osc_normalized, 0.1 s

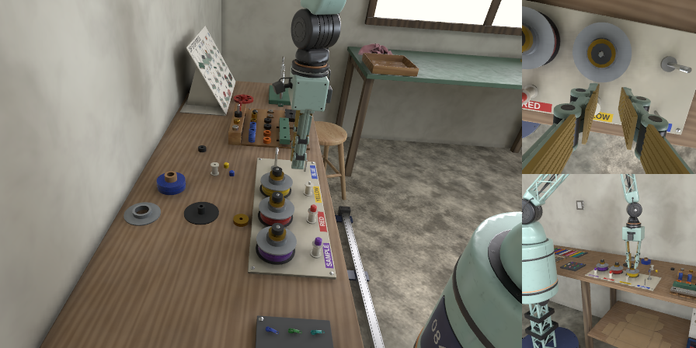R 332 -544 116, 0 -1 -100, 4 -100 1, 30. Base. Camera 435 312 610, 0 -84 -55, -100 -4 6

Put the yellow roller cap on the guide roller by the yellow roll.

[0.125, -0.060, 0.005, -0.003, 0.002, 0.017, 0.66, 0.000, 0.000, 0.000]
